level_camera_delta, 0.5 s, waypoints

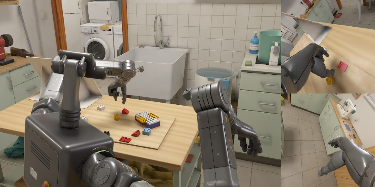R 235 455 688, 0 100 0, 87 0 49, 96, tips 15 -12 123, 21 106 124, 4 106 125, -13 107 122, -28 104 102. L -128 600 1448, 1 100 0, 68 0 -73, 33, tips 15 -13 125, 15 -78 125, 6 -44 74, -10 -40 66, -21 -40 59. Base. Camera 687, -1 36 93, 100 3 0

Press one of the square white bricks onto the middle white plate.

R500500501 L396518555499480500495t500497500i500503500m500500500r500500500l500500500 B500500500
